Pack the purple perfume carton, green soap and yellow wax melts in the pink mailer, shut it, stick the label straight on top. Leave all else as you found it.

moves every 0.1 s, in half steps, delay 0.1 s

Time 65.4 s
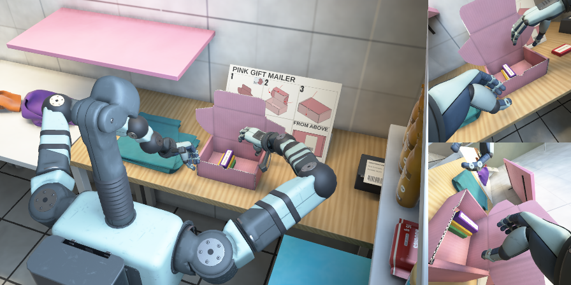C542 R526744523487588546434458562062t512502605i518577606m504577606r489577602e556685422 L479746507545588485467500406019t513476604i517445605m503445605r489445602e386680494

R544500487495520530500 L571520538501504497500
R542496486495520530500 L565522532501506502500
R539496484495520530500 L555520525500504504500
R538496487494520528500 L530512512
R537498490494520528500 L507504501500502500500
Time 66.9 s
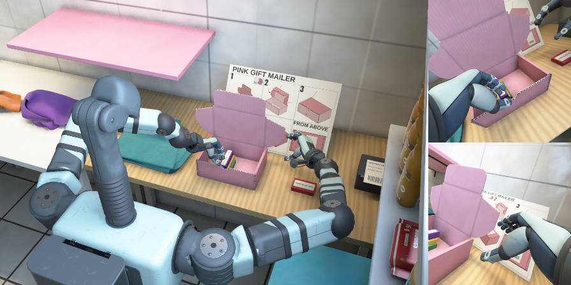C542 R559743520447566554524451584066t512500605i518578606m504579606r489579602e565702408 L499752517544588482463500407019t513476604i517445605m503445605r489445602e403686496

R523494521494520528500
R520492524494520528500
R519494527492522529500
R517494528491522527500
R514492529493522526500e489514526 L497498499
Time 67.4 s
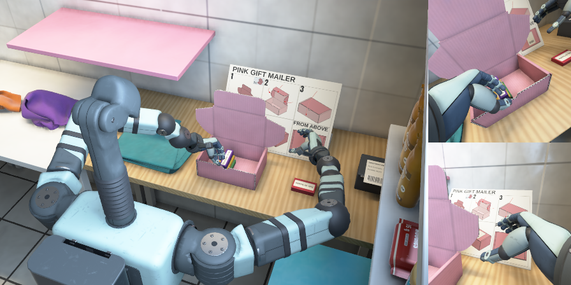C542 R565742526442555561549464579066t512500605i518578606m504579606r489579602e563705412 L499752517544588482463500407019t513476604i517445605m503445605r489445602e403686496

R514490529494522528500
R511492528494522528500
R509490529494522528500
R508490531491522527500
R507488529493520525500
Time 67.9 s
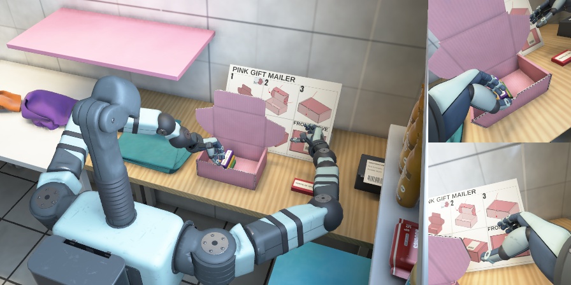C542 R570741534442543569572486568066t512500605i518578606m504579606r489579602e561707418 L499752517544588482463500407019t513476604i517445605m503445605r489445602e403686496

R502492516498512516500
hold
hold
R497496497499500498500
hold
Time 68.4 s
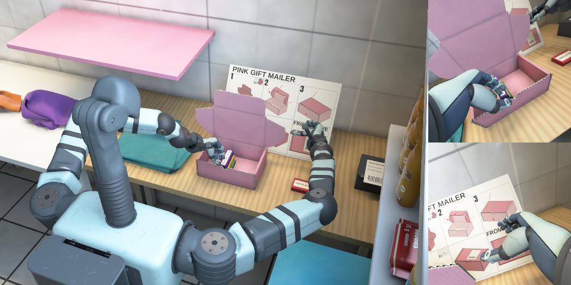C542 R572739540444537575580500560066t512500605i518578606m504579606r489579602e559707422 L499752517544588482463500407019t513476604i517445605m503445605r489445602e403686496

hold
R497498499
hold
hold
L496498500
hold
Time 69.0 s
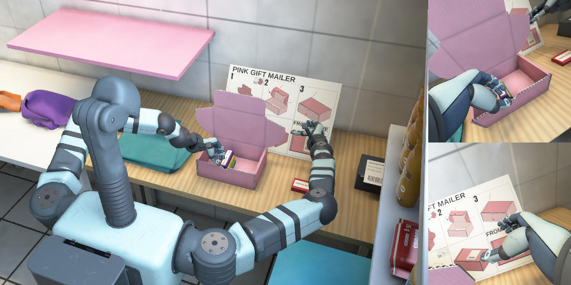C542 R572739540445537574580500560066t512500605i518578606m504579606r489579602e559706422 L499752517544588482463500407019t513476604i517445605m503445605r489445602e403686496

hold
hold
R494498496500508500500 L493518503
R494496496500516500500 L488538507t500499500i500502500m500502500r500502500
R494496496500518500500 L489546504t500496500i500505500m500505500r500506500
R491496495500518500500 L494542500m500505500
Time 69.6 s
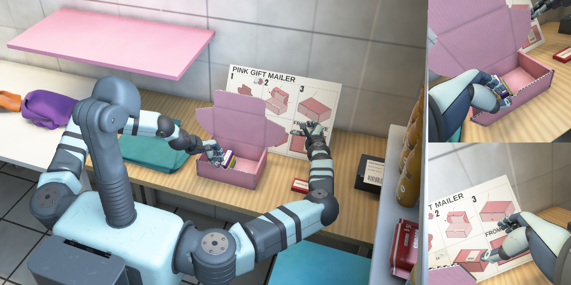C542 R572739540449538578584500555066t512500605i518578606m504579606r489579602e559706421 L498756518544588482463500407019t513476604i517445605m503445605r489445602e402688497

R491496495500520500500 L497524499t500496500i500505500m500505500r500506500
R494496496500520500500 Lt500497500i500505500m500506500r500506500
R494496496500518500500 Lt500497500i500505500m500506500r500506500
R493496494500518500500 Lt500497501i500506500m500506500r500506500
R492498497500518500500 Lt500496501i500506500m500505500
